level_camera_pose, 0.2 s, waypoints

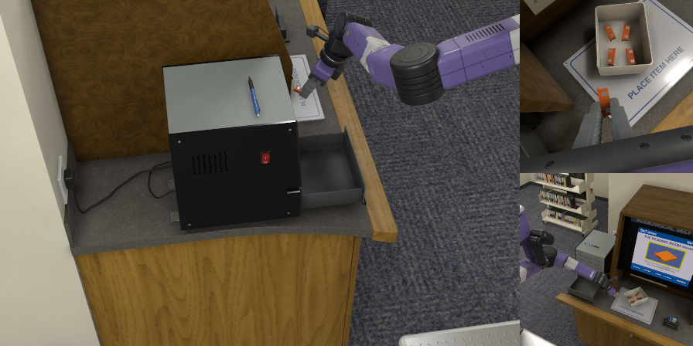R 105 1335 1614, -39 90 20, 38 -4 92, 15. Camera 2323, -1 72 70, 100 1 0
R526834653461590520538496592015

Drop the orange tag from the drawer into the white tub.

R519835664456586525543496590000
